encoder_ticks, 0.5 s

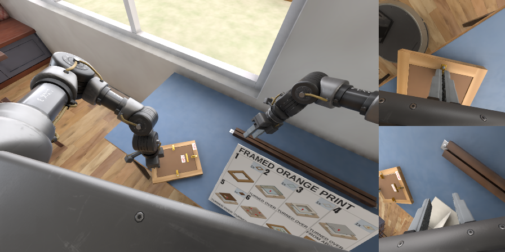R joints 81 26 -107 80 -57 17 -62, 530 -148 129, -18 36 -91, 42 -81 -41, 42. L joints 73 31 -125 117 -55 -32 -73, 339 230 34, 1 -1 -100, 90 44 1, 3. Torso joints 863. Base. Camera 118 18 746, 53 14 -84, 26 -97 0
2969,2343,832,2954,1401,2241,1345,42,2883,2404,631,3385,1417,1684,1213,3,863,0,0,2048

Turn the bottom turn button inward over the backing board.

2969,2343,832,2953,1400,2240,1345,42,2858,2424,613,3440,1411,1628,1238,18,863,0,0,2048
